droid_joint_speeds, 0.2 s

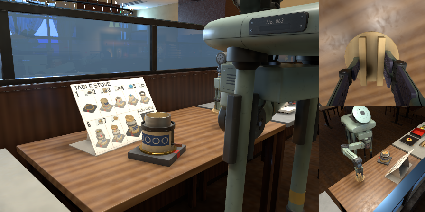R joints 83 106 -80 89 105 -100 19, 659 -322 118, 1 -1 -100, 19 98 -1, 43. Torso joints 550. Base. Camera -339 613 396, 85 -48 -21, -49 -87 0

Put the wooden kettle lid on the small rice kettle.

[0.13, 0.15, 0.21, 0.64, 0.30, 0.01, 0.95, 0.73, -0.001, 0.000, 0.000, 0.00]
